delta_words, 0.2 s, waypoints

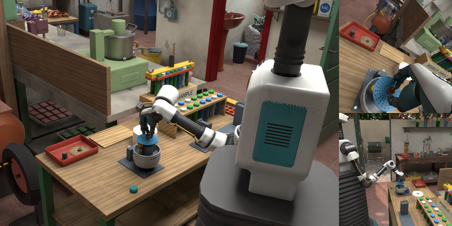R -44 708 1280, 0 100 0, -52 0 85, 24, tips 15 27 124, 24 66 126, 6 66 125, -10 41 66, -22 39 59. Base. Camera 881, 3 43 90, 100 -6 0

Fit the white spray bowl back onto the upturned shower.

R left 1 up 34 away 6 tipaway 0 open 6t500497500i500503499m500504500r500500500l501499501 B500500500
